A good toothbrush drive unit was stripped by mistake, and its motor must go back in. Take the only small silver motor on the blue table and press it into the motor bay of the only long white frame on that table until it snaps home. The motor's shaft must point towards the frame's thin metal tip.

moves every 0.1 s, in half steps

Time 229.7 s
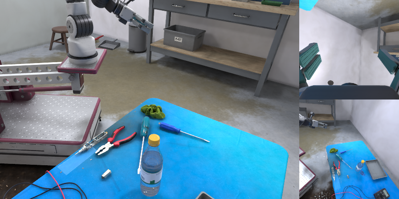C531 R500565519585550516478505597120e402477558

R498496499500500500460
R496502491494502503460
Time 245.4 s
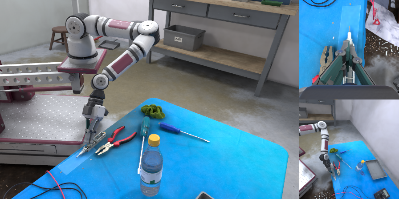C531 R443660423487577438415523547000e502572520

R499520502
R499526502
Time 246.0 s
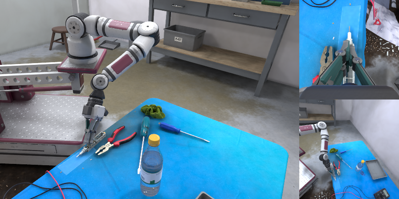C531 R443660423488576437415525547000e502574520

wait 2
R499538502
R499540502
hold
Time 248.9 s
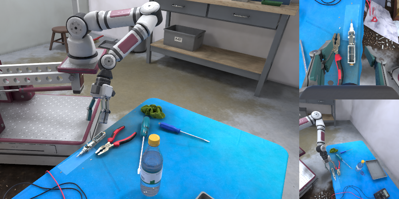C531 R449643438487578439415523547070e503553537

hold
hold
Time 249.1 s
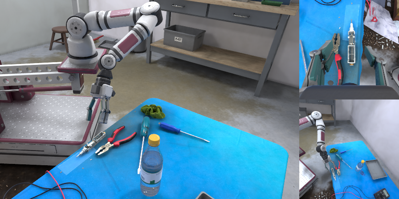C531 R449643438487578439415523547070e503553537

hold
hold
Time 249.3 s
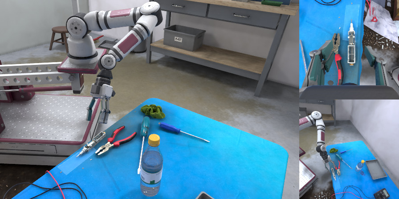C531 R449643438487578439415523547070e503553537

done
